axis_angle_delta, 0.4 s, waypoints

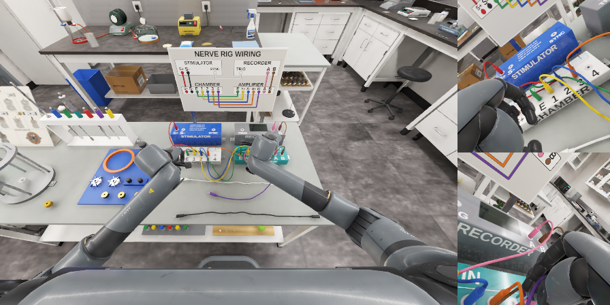R 595 -184 98, 18 -17 -97, 84 -49 24, 0, tips 13 45 123, 24 48 122, 6 64 126, -14 43 56. L 478 200 114, -1 0 -100, -100 -9 1, 9, tips 17 -28 107, 26 -64 109, 6 -43 75, -13 -40 66. Base. Head 0 52. Camera 125 0 661, 62 0 -79, 0 -100 0

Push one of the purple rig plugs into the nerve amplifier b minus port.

right position: -0.1 0.0 -0.2; rotation: -1.00 -0.08 0.04 0.5; thumb: 0.6 2.0 -0.9; index: 0.0 -0.5 -0.2; middle: 0.0 -1.5 -0.7; ring: 0.0 0.0 0.0
left position: 0.0 0.0 0.0; gripper: 0.9; thumb: 0.0 0.0 0.0; index: 0.0 0.0 0.0; middle: 0.0 0.0 0.0; ring: 0.0 0.0 0.0
base: 0.0 0.0 0.0
